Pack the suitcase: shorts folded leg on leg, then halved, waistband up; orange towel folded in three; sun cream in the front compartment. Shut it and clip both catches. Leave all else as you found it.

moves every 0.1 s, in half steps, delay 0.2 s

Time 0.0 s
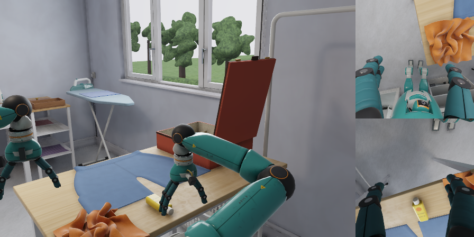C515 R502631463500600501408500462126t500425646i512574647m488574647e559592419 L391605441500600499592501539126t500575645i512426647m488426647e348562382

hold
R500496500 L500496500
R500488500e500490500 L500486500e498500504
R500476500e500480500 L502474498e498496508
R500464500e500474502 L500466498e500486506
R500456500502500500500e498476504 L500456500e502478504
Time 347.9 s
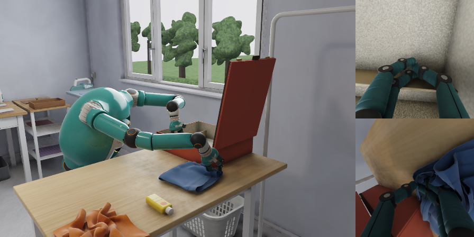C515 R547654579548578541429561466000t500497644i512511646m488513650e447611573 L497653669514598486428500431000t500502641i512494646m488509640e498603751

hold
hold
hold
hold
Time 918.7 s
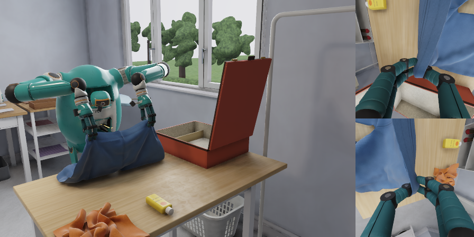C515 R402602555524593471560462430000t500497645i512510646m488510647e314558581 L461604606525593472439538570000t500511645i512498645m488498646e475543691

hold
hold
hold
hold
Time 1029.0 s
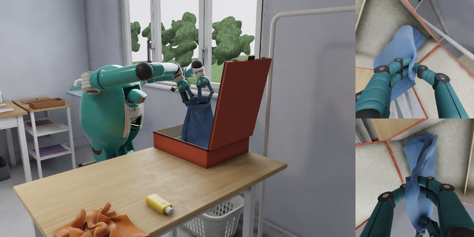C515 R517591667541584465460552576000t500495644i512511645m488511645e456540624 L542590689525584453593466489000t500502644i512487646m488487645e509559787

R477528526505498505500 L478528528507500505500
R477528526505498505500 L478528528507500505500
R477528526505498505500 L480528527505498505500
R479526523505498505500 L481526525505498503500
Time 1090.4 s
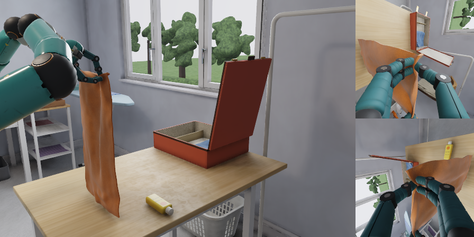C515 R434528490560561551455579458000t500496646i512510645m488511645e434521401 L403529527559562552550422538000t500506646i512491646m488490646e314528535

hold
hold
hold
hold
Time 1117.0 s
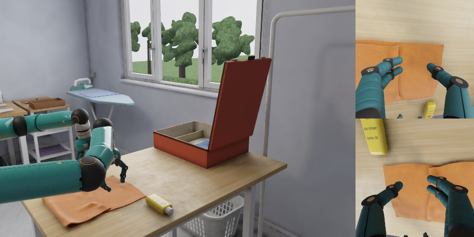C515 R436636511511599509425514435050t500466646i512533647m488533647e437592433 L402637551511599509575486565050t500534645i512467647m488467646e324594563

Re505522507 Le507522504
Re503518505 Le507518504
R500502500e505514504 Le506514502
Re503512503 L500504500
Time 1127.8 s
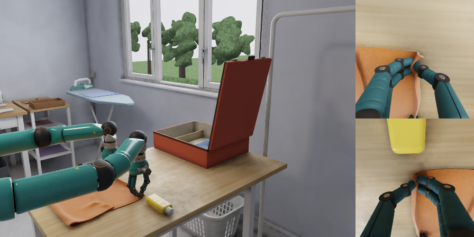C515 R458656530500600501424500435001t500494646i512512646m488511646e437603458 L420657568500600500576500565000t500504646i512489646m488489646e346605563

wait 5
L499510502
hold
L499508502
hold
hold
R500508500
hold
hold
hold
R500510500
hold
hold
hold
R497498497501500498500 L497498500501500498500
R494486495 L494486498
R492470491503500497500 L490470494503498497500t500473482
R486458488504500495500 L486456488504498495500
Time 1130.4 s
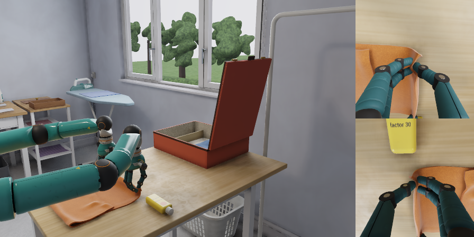C515 R454646527505600504425506435000t500494646i512512646m488511646e442599451 L417647565505600504575494565000t500504645i512489646m488490646e340601567

R478468479505500494500 L476470479505500494500
R474472478506500492500 L475472476505500494500
R473474477506500492500 L474474475505500494500
R471474473505500494500 L469474474506500492500
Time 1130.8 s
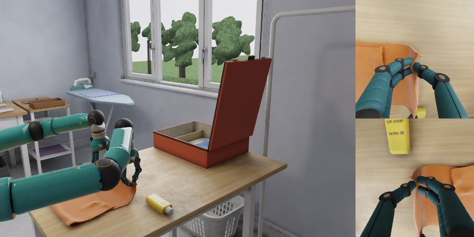C515 R449638522511599509425514435000t500494646i512512646m488511646e445597445 L411639560510599509575487565000t500504646i512489646m488490646e334599571

R466476472505500494500 L466476472506500492500
R466480472506500492500 L466478472506500492500
R468484473505500494500 L468484473505500494500
R471486475504500495500 L471488475504500495500e477482509
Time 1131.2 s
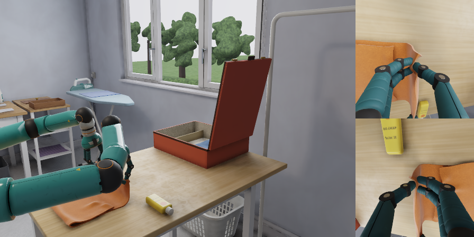C515 R443633517516598513426520436000t500494646i512512646m488511646e448595438 L405634555515598514574480564000t500504646i512489646m488490646e328597573

R477490481504500495500 L478492479503500497500e481480507
R486494486 L485494487503500497500e486480504
R494500492 L492498494
R498500499
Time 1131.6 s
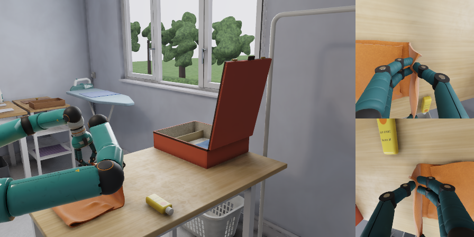C515 R437630512520597517427526437000t500494646i512512646m488511646e449594434 L399632550519597517573474563000t500504646i512489646m488490646e324593575

R500502500500500500500 L500502500
R500500500
hold
hold
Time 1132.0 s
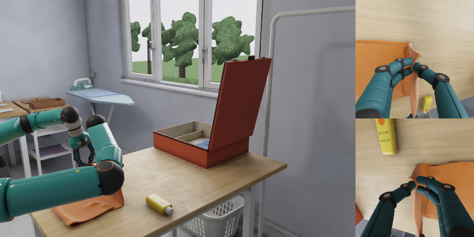C515 R437630512520597517427526437000t500494646i512512646m488511646e449594434 L399631550519597517573474563000t500504646i512489646m488490646e324593575

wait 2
R500502500 L500502500
hold
Re500494497 Le496492499
R500502500e498488496 Le496486499
Re497486495 L500502500e496484499
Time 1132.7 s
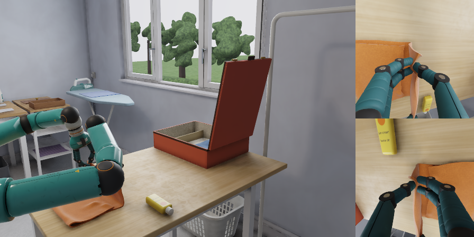C515 R437631512520597517427526437000t500494646i512512646m488511646e449594434 L399632550519597517573474563000t500504646i512489646m488490646e324592575

Re497486495 Le494486498
Re495482493 Le494482498
R500504500e495480493 Le493480496
Re495478493 L500504500e493476496
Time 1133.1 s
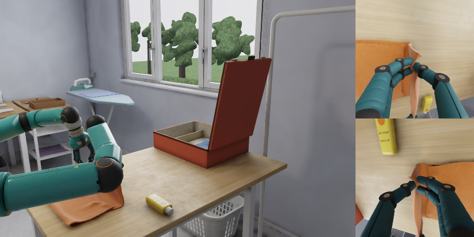C515 R437631512520597517427526437000t500494646i512512646m488511646e448590433 L399632550519597517573474563000t500504646i512489646m488490646e323588574

R500502500e494476492 Le494476495
Re491476492 Le492478494
Re489472491 Le492472491
R498504499e488472492 L499504502e491470489
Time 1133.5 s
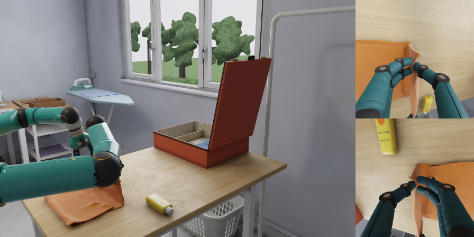C515 R437631512520597517427526437000t500494646i512512646m488511646e446584432 L399632549519597517573474563000t500504646i512489646m488490646e321583573

Re487470491 Le492470488
Re484470491 Le492470485
Re480470493 L499500502e491468482
R500500500e477468493 Le491466479
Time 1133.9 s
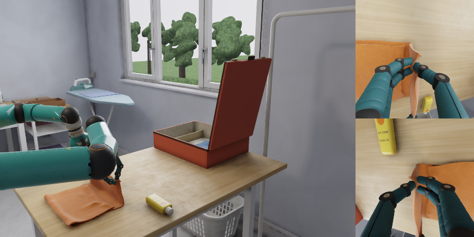C515 R437631512520597516427526437000t500494646i512512646m488511646e443578430 L399632550519597517573474564000t500504646i512489646m488490646e319576570

Re475468495 Le493468478
Re478474495 L500500500e493476478
R500500500e480480496 Le494480482
R500498500e483484496 L499498502e494484485
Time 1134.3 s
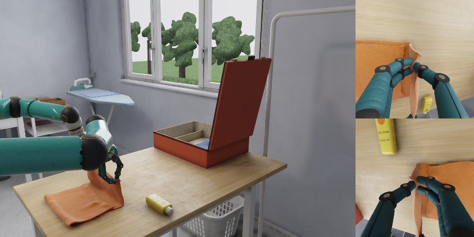C515 R437631512520597516427526437000t500494646i512512646m488511646e438571429 L399632550519597517573474564000t500504646i512489646m488490646e318569566

R500496500e485486496 L499496502e495486488
R500496500e490490497 Le496490492
Re497494497 L500496500
L500498500
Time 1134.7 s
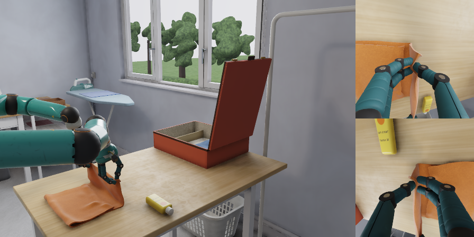C515 R437631512520597516427526437000t500494646i512512646m488511646e435568429 L399632550519597517573475564000t500504646i512489646m488490646e317566563

hold
hold
hold
hold
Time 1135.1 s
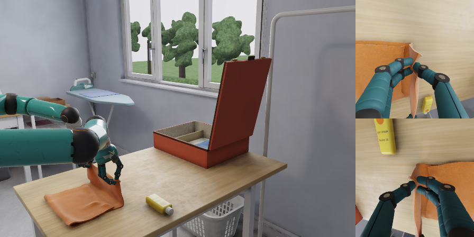C515 R437631512520597516427526437000t500494646i512512646m488511646e435568429 L399632550519597516573475564000t500504646i512489646m488490646e317566563

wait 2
E500510
E500535
E500565
E500585
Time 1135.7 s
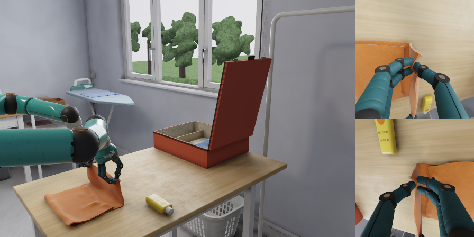C515 R437631512520597516427526437000t500494646i512512646m488511646e435568429 L399631550519597517573475564000t500504646i512489646m488490646e317566563

E500585
E500562
hold
hold
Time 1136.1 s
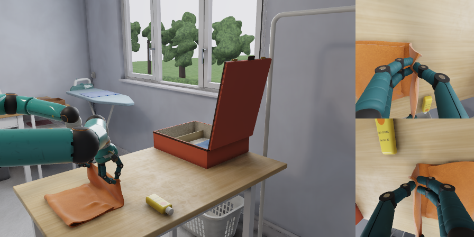C515 R437631512520597516427526437000t500494646i512512646m488511646e435568429 L399631550519597517573475564000t500504646i512489646m488490646e317566563

hold
hold
hold
hold
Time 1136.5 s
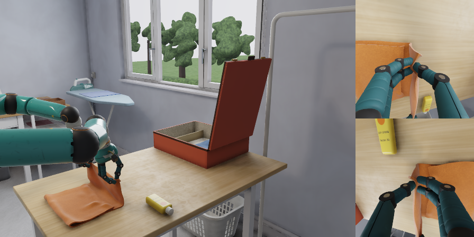C515 R437631512520597516427526437000t500494646i512512646m488511646e435568429 L399631550519597517573474564000t500504646i512489646m488490646e317566563

R491500492503500497500 L492500494503500497500
R480502483505500497500 L482502484507500495500
R471506473508500494500 L471508475509500492500
R466508469509500489500 L466510472509502489500
R462512468510500488500 L465512470509502489500
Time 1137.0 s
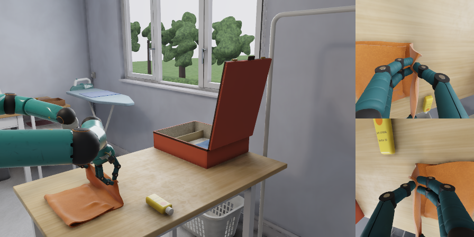C515 R433631508523595520428530438000t500494646i512512646m488511646e436568425 L395632547523595521572469562000t500504646i512489646m488490646e314567564

R462514468509500489500 L465514470509500489500
R465516467509500489500 L465518470509500489500
R466516472509500489500 L466518472509500489500
R466518472511502491500 L468520473509500489500
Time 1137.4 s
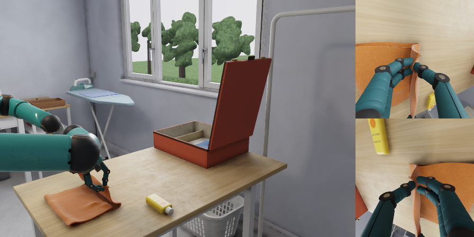C515 R425634501531591527431541440000t500494646i512512646m488510646e438571419 L388635540531591527569459559000t500504646i512489646m488490646e308570566

R468520473508500491500 L469522474508500491500
R469524474506500492500 L471524475508500491500
R471528475506500492500 L471528475508500494500
R471532475506500492500 L471534475508500494500
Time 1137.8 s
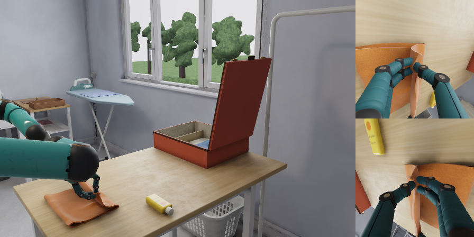C515 R418638496537587533434550443000t500494646i512512646m488510646e437576416 L381640534538586533565450557000t500504646i512489646m488490646e305575566

R473534477506500492500e493528496 L474534478506500492500e495528493
R476532479506500492500e491526498 L477534481505502494500e495526493
R479530482505500494500e491526498 L480530483505502494500e495526493
R485526487504500495500 L485526487504500495500
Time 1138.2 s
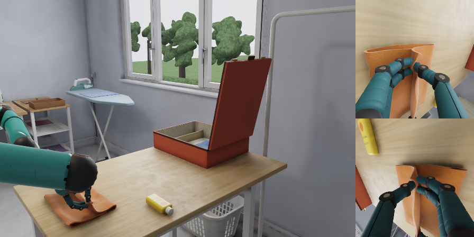C515 R412645491542583537437556446000t500494646i512512646m488510645e436582414 L376647530543583537563444554000t500504646i512490646m488490646e304581564

R491516492 L491516492503500497500
R495508496 L494508495
L498502499
hold
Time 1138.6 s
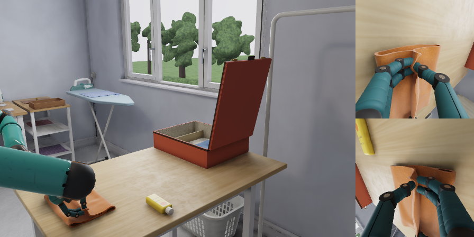C515 R410649489544581538439559447000t500494646i512512646m488510645e435586414 L373651527545581538561441553000t500504646i512490645m488490646e304585564

hold
R495500496 L495500496
R491500489499500502500 L489500491499500502500
R489500488 L486500488
R488498490499500502500 L488498490499498502500
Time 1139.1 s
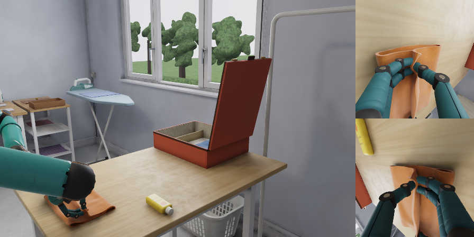C515 R409650488544581538438558447000t500494646i512512646m488510645e435587414 L373651527544581538562441553000t500504646i512490645m488490646e304586563

R488500490 L488500490497498503500
R489500491499500502500 L488500490497500503500
R492500494 L492500494
hold
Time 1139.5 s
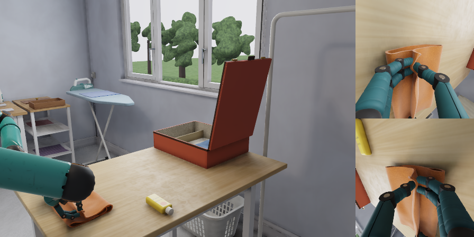C515 R407650486543582538438557446000t500494646i512512646m488510645e434587414 L370651524543582537562443554000t500504646i512490645m488490646e303586563

hold
hold
hold
hold
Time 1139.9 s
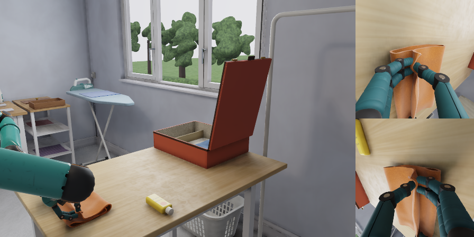C515 R406650485542583537438556446000t500494646i512512646m488510645e434587413 L369651524542583537563444554000t500504646i512490645m488490646e303586563

Rt500526484i500482492m500483492 Lt500476484i500517492m500518492
Rt500511492i500491497m500492497 Lt500491493i500508497m500508497
Rt500494498i500502500m500504500 Lt500508499i500497500m500496500
Rt500488499i500507501m500508501 Lt500514500i500492501m500492501
Rt500488500i500508501m500510502 Lt500514500i500491501m500490501
Rm500506501 Lm500493501
Rt500497500i500502500 Lt500503500i500498500m500498500
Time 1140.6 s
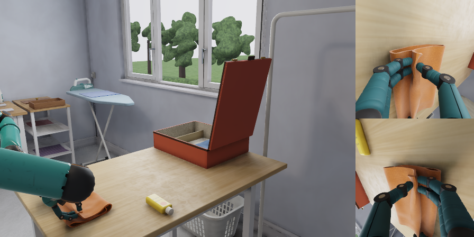C515 R406650485543582537438557446018t500482645i512517646m488518647e434587413 L369651524542583537563444554018t500518645i512483646m488483646e303586563

hold
Rt500501500m500499500
Lt500499500
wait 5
R495496496497502503500t500492500i500507500m500508500 L494496495497500503500t500508500i500493500m500493500
R488490490495502506500 L488492490495500506500
R483484486489500509500t500494500 L483484486492500509500t500506500
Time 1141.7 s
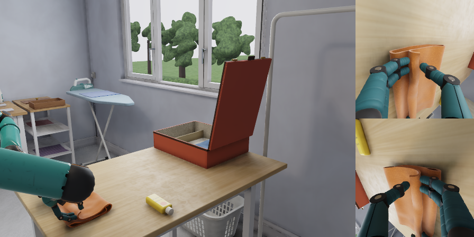C515 R406649485542583536437556446023t500479645i512520646m488519647e434587414 L369650523542583536563445554023t500521645i512481646m488480646e303586563

R482478484487500512500 L480478483490500512500
R482470484487500515500 L483472483487500515500
R485468484484500518500e509466502 L486468486484500518500e506464508
R492466491483500520500 L489464491483498520500e505458510
